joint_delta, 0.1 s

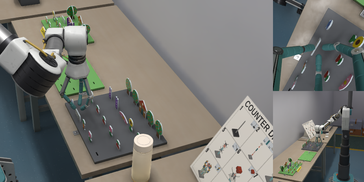R joints 41 54 -79 117 51 -77 71, 423 -229 52, 0 0 -100, 99 -11 0, 19, tips 0 -16 199, 14 8 199, -13 8 200. Torso joints 469. Base. Camera -100 -1442 1124, 43 67 -60, 86 -50 5

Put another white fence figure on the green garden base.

R481494492473480524491501t500500500i500500500m501500500 B500500500
